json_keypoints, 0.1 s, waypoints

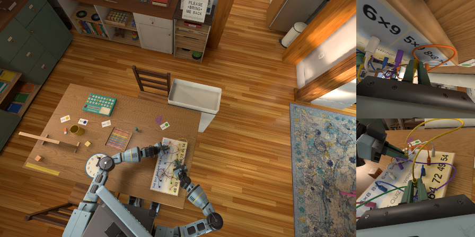R 550 -228 77, 71 48 -51, 56 -83 1, 11. L 647 -125 68, 42 -59 -69, 82 58 0, 12. Base. Camera 446 -217 1417, 34 4 -94, 21 -98 4
{"right": {"points": [464.1, -285.8, 138.8, 541.1, -215.4, 77.3, 558.6, -241.4, 77.6]}, "left": {"points": [597.1, -54.1, 150.7, 660.4, -115.9, 68.0, 634.5, -134.1, 67.9]}, "base": [0.0, 0.0, 0.000]}

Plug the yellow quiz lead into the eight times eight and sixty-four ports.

{"right": {"points": [466.3, -284.9, 129.6, 544.4, -220.1, 64.7, 555.6, -236.7, 64.8]}, "left": {"points": [597.9, -53.8, 134.3, 655.4, -118.1, 50.3, 639.1, -129.6, 50.3]}, "base": [0.5, 0.0, -0.001]}
